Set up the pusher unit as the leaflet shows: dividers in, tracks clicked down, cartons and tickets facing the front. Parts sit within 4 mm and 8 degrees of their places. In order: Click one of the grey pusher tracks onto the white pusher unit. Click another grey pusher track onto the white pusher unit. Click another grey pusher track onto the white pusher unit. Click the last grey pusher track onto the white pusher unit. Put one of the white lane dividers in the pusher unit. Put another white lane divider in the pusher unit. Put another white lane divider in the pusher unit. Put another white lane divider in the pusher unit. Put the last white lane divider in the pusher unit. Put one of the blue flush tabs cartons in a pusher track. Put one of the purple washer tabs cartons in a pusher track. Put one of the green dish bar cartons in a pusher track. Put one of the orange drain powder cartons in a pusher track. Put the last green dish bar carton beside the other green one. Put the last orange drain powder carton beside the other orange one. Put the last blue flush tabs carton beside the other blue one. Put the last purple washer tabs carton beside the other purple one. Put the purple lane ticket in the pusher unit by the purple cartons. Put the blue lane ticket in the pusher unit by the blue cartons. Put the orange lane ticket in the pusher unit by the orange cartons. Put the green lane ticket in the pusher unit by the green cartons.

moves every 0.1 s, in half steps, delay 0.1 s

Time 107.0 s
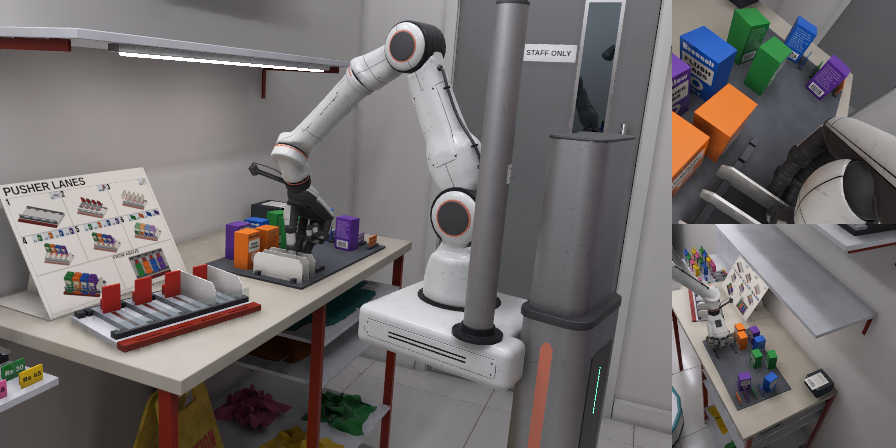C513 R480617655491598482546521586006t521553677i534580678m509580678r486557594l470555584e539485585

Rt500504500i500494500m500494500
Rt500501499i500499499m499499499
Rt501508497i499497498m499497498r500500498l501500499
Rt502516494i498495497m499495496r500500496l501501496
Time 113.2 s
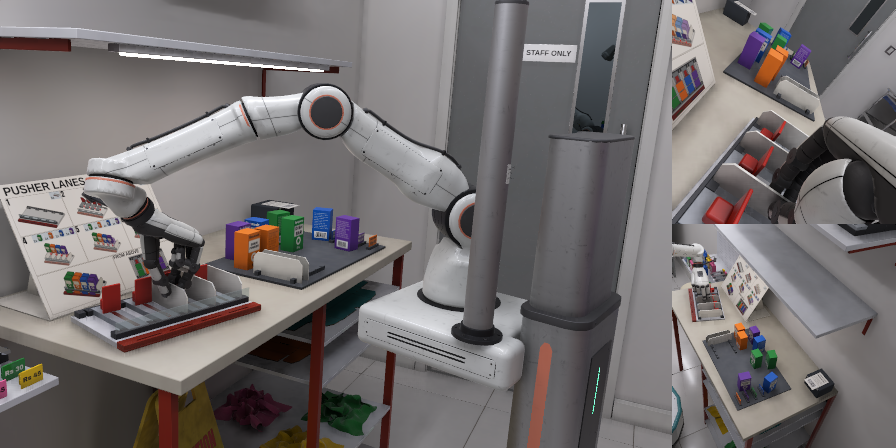C513 R417615571502600507566493575000t521557676i534576678m509576678r485561579l469560572e495518551

hold
hold
Rt500507498i499495498m500496498
R502500500t499500500i500499500m500499500
R502498500t500499500i500501500m500501500
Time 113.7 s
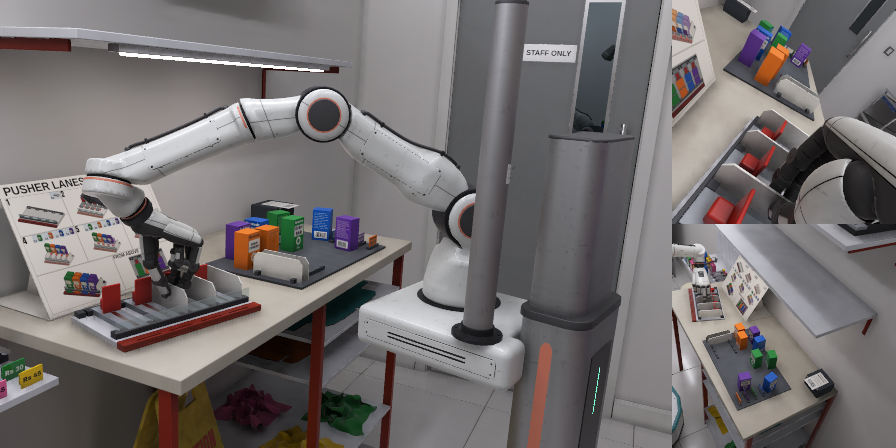C513 R417616571503600506566493575000t521557676i534576678m509576678r485561579l469560572e494519552

Rt500499500i500502500m500502500
R504496500t500498500i500503500m500503500
R504492500t500498500i500503500m500503500
R502482500t500495500i500505500m500505500r500498505l501498505
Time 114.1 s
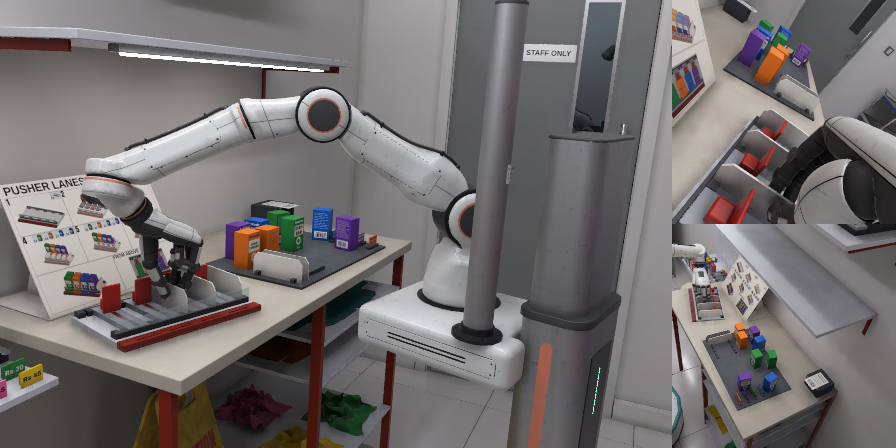C513 R417616571503600506566493575003t521555676i534578678m509578678r485561579l469560572e494519552

R502472500l500499505
R502456500r500498510l501497508
R504444502r500499507l500499505
R507442505r500500505l500500504
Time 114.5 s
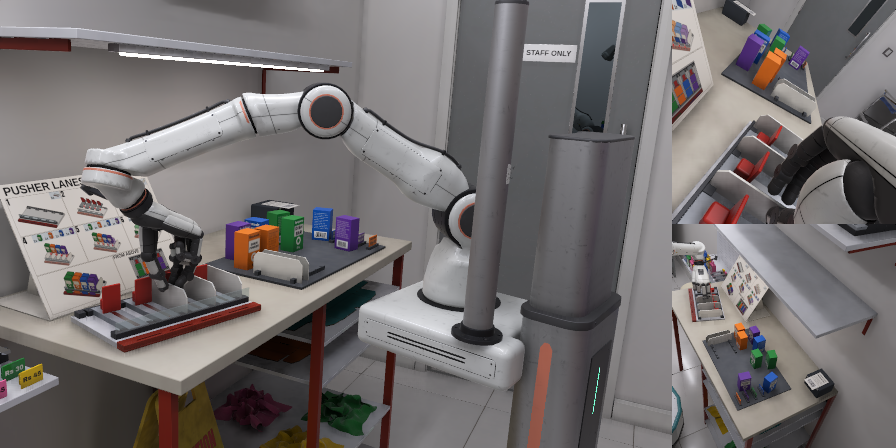C513 R417610571503600506566494575012t521550676i534583678m509583678r485558585l469558577e495517552

R514444514r500500503l501498504
R534450538498498500500r500500503l502498504
R554454565496494501500
R573464590493492505500r500499502
